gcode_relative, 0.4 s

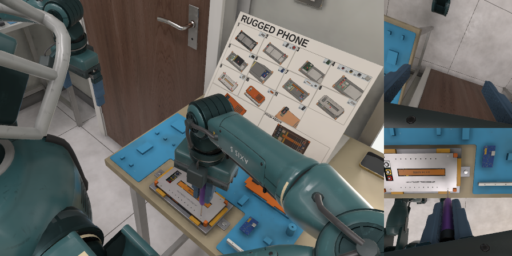R 325 -165 955, 0 0 -100, 23 -97 0, 14. L 318 239 1003, 1 2 -100, -15 99 2, 110. Base. Camera 15 -400 1495, 55 49 -68, 68 -73 3

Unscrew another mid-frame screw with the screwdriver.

T1 G91 G1 X-0.7 Y0.6 Z-1.6 A0.1 B0.0 C-45.7 S0.0
